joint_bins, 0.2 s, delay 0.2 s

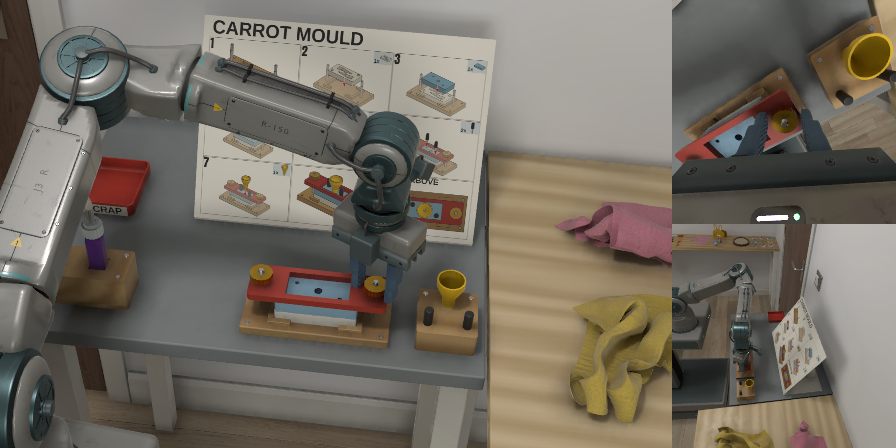R joints -7 65 -84 104 66 79 109, 426 -341 75, 0 0 -100, -37 -93 0, 39. Torso joints 444. Base. Camera -459 -434 982, 73 12 -67, 19 -98 3

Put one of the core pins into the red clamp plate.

128 126 124 126 125 132 128 91 128 128 128 128
